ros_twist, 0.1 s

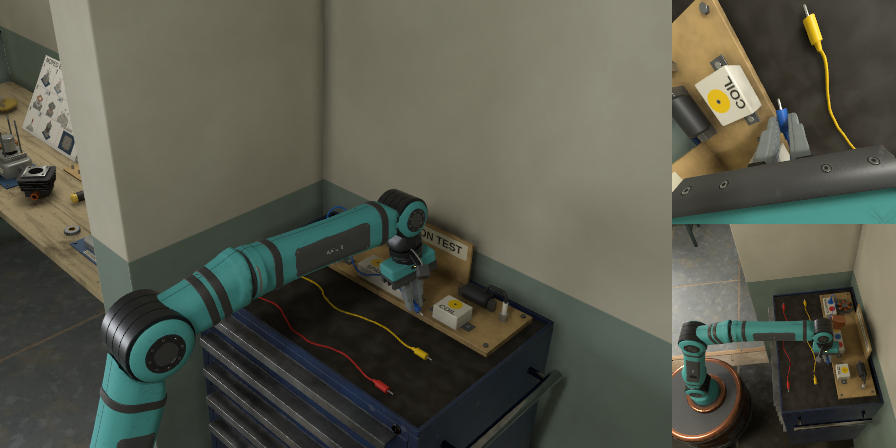R 822 -124 56, 14 -12 -98, -95 25 -17, 13. Camera -224 -867 991, 63 59 -50, 69 -73 1

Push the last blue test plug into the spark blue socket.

twist: {linear: {x: 0.015, y: 0.057, z: 0.060}, angular: {x: 0.50, y: -0.31, z: -0.39}}
gripper: {position: 0.000}
